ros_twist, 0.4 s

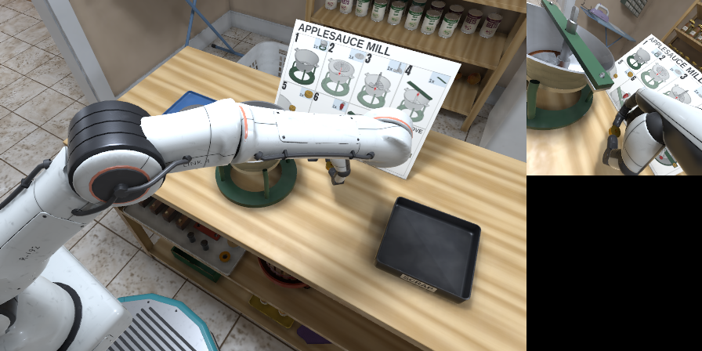R 725 -254 59, 1 4 -100, 74 68 3, 8, tips 25 46 154, 26 86 156, 9 64 89, -14 61 79, -31 60 73. Base. Camera 212 -464 729, 46 40 -79, 62 -79 -3

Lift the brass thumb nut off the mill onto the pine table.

twist: {linear: {x: 0.002, y: 0.000, z: -0.127}, angular: {x: 0.01, y: -0.02, z: -0.01}}
gripper: {position: 0.000}
thumb: {thumb_x: 0.000, thumb_y: 0.000, thumb_z: 0.000}
index: {index_x: 0.000, index_y: 0.000, index_z: 0.000}
middle: {middle_x: 0.000, middle_y: 0.000, middle_z: 0.000}
ring: {ring_x: 0.000, ring_y: 0.000, ring_z: 0.000}
little: {little_x: 0.000, little_y: 0.000, little_z: 0.000}
cmd_vel: {linear: {x: 0.000, y: 0.000}, angular: {z: 0.000}}
